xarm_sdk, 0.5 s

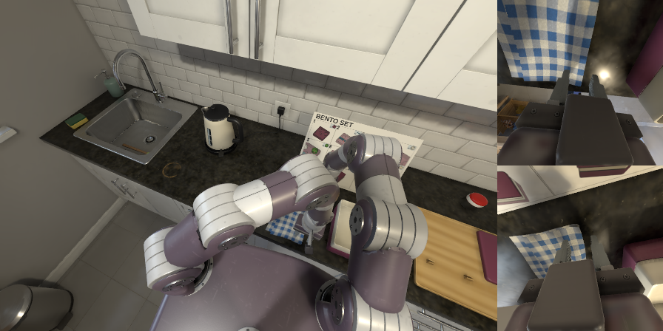R 508 -175 31, 0 0 -100, -20 -98 0, 40. L 297 -131 31, 0 0 -100, -21 -98 0, 40. Base. Camera 15 16 828, 57 15 -81, 25 -97 0
right.set_servo_cartesian([508.4, -174.6, 31.3, -179.8, -0.1, -11.7])
right.set_gripper_position(362)
left.set_servo_cartesian([296.5, -130.5, 31.4, -179.9, 0.3, -12.2])
left.set_gripper_position(362)
base.move(0.0, 0.0, 0.0)

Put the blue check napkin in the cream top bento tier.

right.set_servo_cartesian([499.9, -172.9, 64.7, -180.0, -0.4, 4.5])
left.set_servo_cartesian([307.7, -104.6, 64.8, -180.0, 0.3, -28.6])
base.move(-0.1, -0.2, 0.0)
